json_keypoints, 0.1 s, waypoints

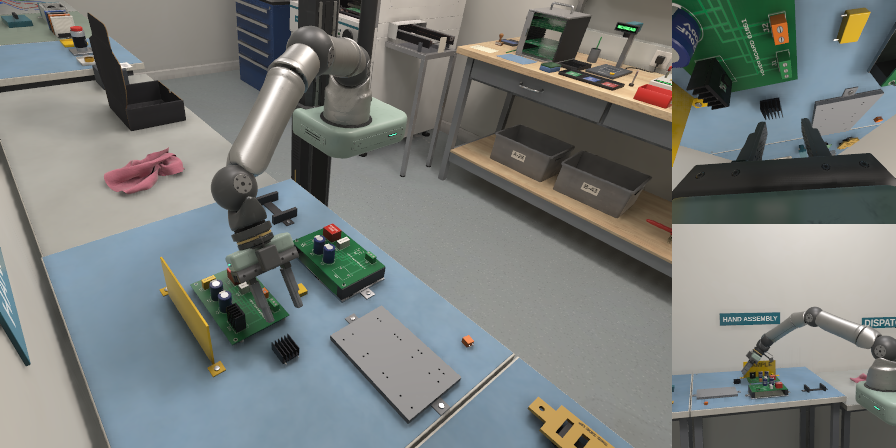R 559 -574 924, 62 3 -78, 7 99 9, 46. Base. Camera 989 -850 1485, -60 54 -59, 62 78 7
{"arm": {"points": [484.2, -576.9, 1017.7, 556.6, -606.7, 920.9, 561.0, -541.0, 926.6]}, "base": [0.0, 0.0, 0.000]}

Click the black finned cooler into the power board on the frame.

{"arm": {"points": [480.6, -588.5, 984.0, 563.9, -624.4, 898.8, 566.8, -558.3, 899.4]}, "base": [0.3, 0.1, 0.000]}
